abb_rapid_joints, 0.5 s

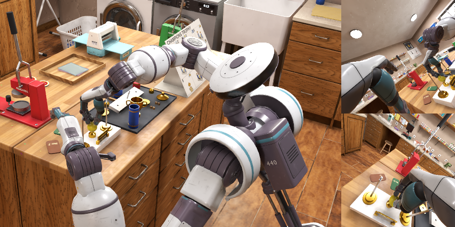R joints 136 17 -86 108 65 -88 82, 692 160 109, 1 0 -100, 99 16 1, 9, tips 21 43 154, 33 73 155, 9 72 154. L joints 38 46 47 134 85 -66 -5, 565 430 223, 69 -31 -66, -60 28 -75, 119, tips 21 14 152, 30 -130 154, 6 -130 154. Torso joints 283. Base. Camera -403 1302 1081, 47 -73 -51, -81 -58 8
T_ROB_R: MoveAbsJ [136.2,17.4,-85.9,108.3,64.5,-88.4,81.7], vmax, fine, tool0;
T_ROB_R: g_MoveTo 9.4;
T_ROB_R: Set_thumb [21.0,42.8,153.5];
T_ROB_R: Set_index [33.2,72.9,154.8];
T_ROB_R: Set_middle [8.8,72.2,153.8];
T_ROB_L: MoveAbsJ [38.3,45.7,47.5,133.6,85.3,-66.5,-5.1], vmax, fine, tool0;
T_ROB_L: g_MoveTo 119.0;
T_ROB_L: Set_thumb [21.3,13.5,151.9];
T_ROB_L: Set_index [29.9,-129.6,153.6];
T_ROB_L: Set_middle [5.8,-130.1,154.5];
Set_torso [283.4];
Set_base [0.0,0.0,0.0];

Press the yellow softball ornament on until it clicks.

T_ROB_R: MoveAbsJ [135.1,17.3,-86.6,108.6,63.4,-88.0,82.2], vmax, fine, tool0;
T_ROB_R: g_MoveTo 10.4;
T_ROB_R: Set_thumb [21.1,42.8,153.5];
T_ROB_R: Set_index [33.2,73.2,154.8];
T_ROB_R: Set_middle [9.6,74.0,155.5];
T_ROB_L: MoveAbsJ [38.4,45.7,47.4,133.5,85.2,-66.4,-5.2], vmax, fine, tool0;
